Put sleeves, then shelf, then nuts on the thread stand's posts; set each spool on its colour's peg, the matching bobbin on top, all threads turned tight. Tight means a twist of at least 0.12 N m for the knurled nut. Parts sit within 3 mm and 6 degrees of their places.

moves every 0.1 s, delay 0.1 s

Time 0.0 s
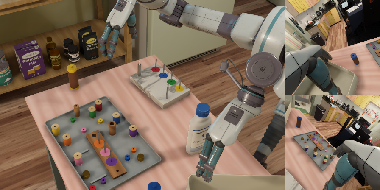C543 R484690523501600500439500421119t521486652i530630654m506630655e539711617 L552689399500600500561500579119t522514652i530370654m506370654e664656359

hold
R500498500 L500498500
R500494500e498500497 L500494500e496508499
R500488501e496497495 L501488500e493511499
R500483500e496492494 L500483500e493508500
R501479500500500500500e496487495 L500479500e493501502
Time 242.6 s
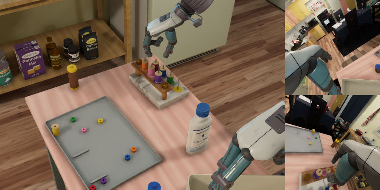C543 R513701518500600501400500503021t521529653i522588655m508554593e600618613 L550637348500600500588500547119t522514652i530370654m506370654e660629300

R454515472500496501500
R455516472500496501500
R454516473500496501500
R453517472500496501500e465545472
R452517472500495501500
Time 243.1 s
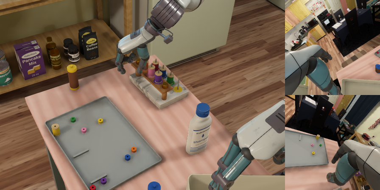C543 R491708504500600500400500496021t521529653i522588655m508554593e583640605 L551636348500600500588500547119t522514652i530370654m506370654e660629300

R452516472500495501500
R454518473501496500500
R454516472501496501500
R453516472500496501500
R453516473500496501500e473523460
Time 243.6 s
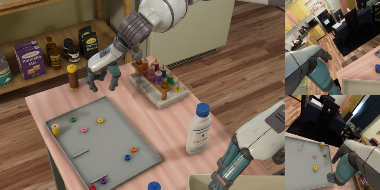C543 R465717488501600500401501487021t521529653i522588655m508554593e564663582 L551636348500600500588500547119t522514652i530370654m506370654e660628300

R453517473500496501500e473519458
R453516472500496502500e475517456
R453517472501496502500e476516454
R453515473501497502500e476512451
R455517473500497501500
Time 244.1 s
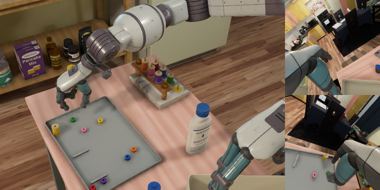C543 R441725473502600501402502480021t521529653i522588655m508554593e550672558 L551637348500600500588500547119t522514652i530370654m506370654e660629300

R458515475
R471516483500498502500
R485516492501499502500
R494510499
hold
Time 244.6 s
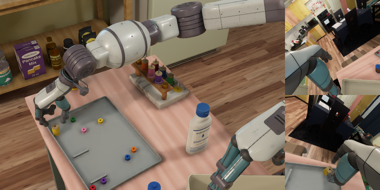C543 R428732464501600501403501477021t521529653i522588655m508554593e544675541 L550637348500600500588500547119t522514652i530370654m506370654e660629300

hold
hold
hold
hold
R500504501
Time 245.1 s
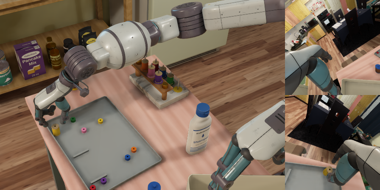C543 R428732465500600501403501477021t521529653i522588655m508554593e545675541 L551636348500600500588500547119t522514652i530370654m506370654e660629300

R500508501
R500513500
R500515500
R500513500
R500507500
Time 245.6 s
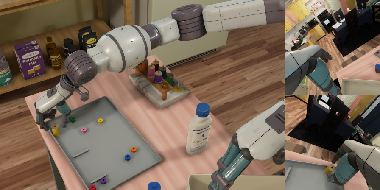C543 R428738465501600501403501477021t521529653i522588655m508554593e545678540 L550637348500600500588500547119t522514652i530370654m506370654e660629300

R500502499
hold
hold
R500500500
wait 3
R501500500
hold
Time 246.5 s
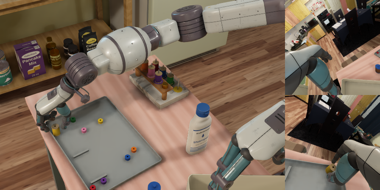C543 R428739465500600501403501477021t521529653i522588655m508554593e545678540 L551636348500600500588500547119t522514652i530370654m506370654e660629300

hold
hold
Rt500502500i500496500
Rt501506500i501493500
Rt500509500i501490500
Rt500509500i500494500
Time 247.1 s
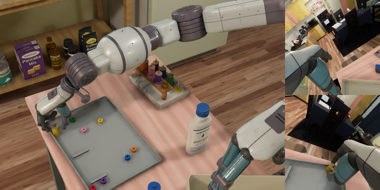C543 R428739465500600501403501477015t521533653i523583655m508554593e545678540 L551636348500600500588500547119t522514652i530370654m506370654e660629300

Rt500502500i501495500
Ri500496499
R500500500t501503499i501492498m500500497
Rt501509498i501490497m500499496
R500498500t501510497
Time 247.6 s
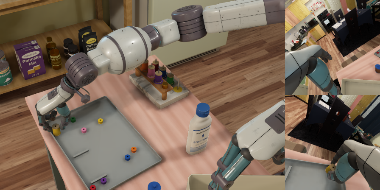C543 R428739465500600501403501477010t522535653i523578655m508554590e545678540 L551636348500600500588500547119t522514652i530370654m506370654e660629300

R500494500t501511497i502490497m500500496
R506487503499499500500m500500496
R518480508499496500500m500500496e507491528
R530477516500493500500m500500496e512488543
R541477520500490500500e518487551
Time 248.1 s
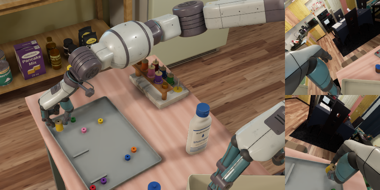C543 R432733467500600500404500473009t522536653i524578655m508554585e547676546 L550637348500600500588500547119t522514652i530370654m506370654e660629300

R547480523500489499500m500500496
R548479523500488499500
R548481523500487499500m500501497
R548481522499486499500
R548480522499486498500
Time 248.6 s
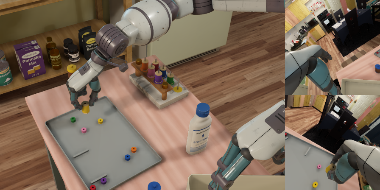C543 R456722479498600501411499454009t522536653i524578655m509555580e558668573 L551636348500600500588500547119t522514652i530370654m506370654e660629300

R548480523500486498500m500501499
R548480523500485498500
R548481523500485498500
R548481523499485499500
R548480523499484499500
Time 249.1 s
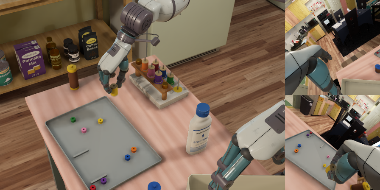C543 R481712491499600501426499433010t522536653i524578655m509556579e573653594 L551636348500600500588500547119t522514652i530370654m506370654e660629300

R549479523500484498500
R549480522500485498500
R548481522500485498500
R548481523499485498500e538455520
R548481523499485498500e539457517
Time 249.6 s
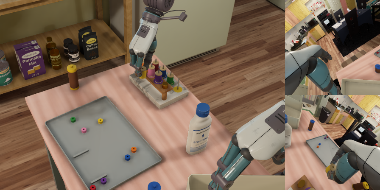C543 R508700504499600500449499414010t522536653i524578655m509556579e594625611 L551636348500600500588500547119t522514652i530370654m506370654e660629300

R548480523500485499500
R548481523500486499500
R550488524500486498500
R544502522500487498500
R535523518500488499500
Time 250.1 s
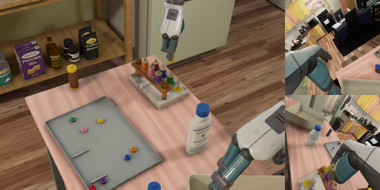C543 R531693515499600500470499405010t522536653i524578655m509556579e612609617 L551636348500600500588500547119t522514652i530370654m506370654e660629300

R522542512500488498500
R510551506500489498500
R501546502500492499500
R499534501500495500500
R500518500500498500500
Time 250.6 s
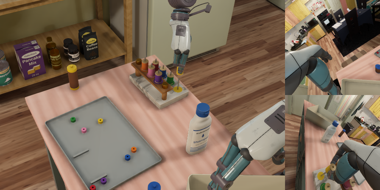C543 R539715519500600499488499401010t522536653i524578655m509556579e611612617 L550637348500600500588500547119t522514652i530370654m506370654e660629300

hold
R501500500
hold
hold
R499503500
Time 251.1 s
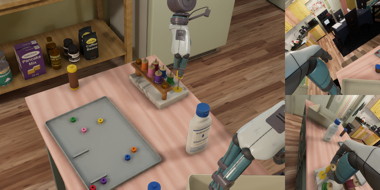C543 R539717519500600499488499401010t522536653i524578655m509556579e611612617 L551636348500600500588500547119t522514652i530370654m506370654e660629300

R499505501
R500506501
R500508500
R501516500
R500524500
